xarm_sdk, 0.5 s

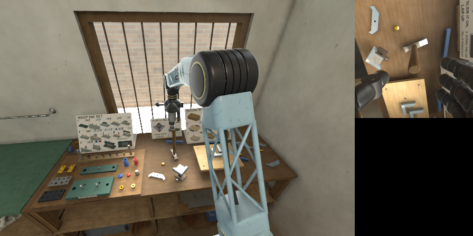R 738 59 321, -1 -1 -100, 96 -28 0, 82, tips 0 -54 176, 30 51 178, 0 52 178, -30 51 178. Base. Head -12 33. Camera 27 185 837, 82 -18 -55, -21 -98 0
arm.set_servo_cartesian([737.7, 59.0, 321.2, -179.9, 0.8, 73.7])
arm.set_gripper_position(459)
arm.move_thumb(0.0, -53.8, 176.0)
arm.move_index(30.3, 51.2, 178.3)
arm.move_middle(0.0, 51.9, 178.0)
arm.move_ring(-30.3, 51.3, 177.9)
base.move(0.0, 0.0, 0.0)
head.move(-12.1, 33.5)

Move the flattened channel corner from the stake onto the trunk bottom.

arm.set_servo_cartesian([737.7, 58.1, 320.4, -179.8, 0.8, 73.7])
arm.set_gripper_position(611)
arm.move_thumb(0.0, -70.9, 179.1)
arm.move_index(30.3, 83.6, 175.9)
arm.move_middle(0.0, 70.1, 180.1)
arm.move_ring(-30.3, 81.7, 177.0)
base.move(0.2, 0.0, 0.0)
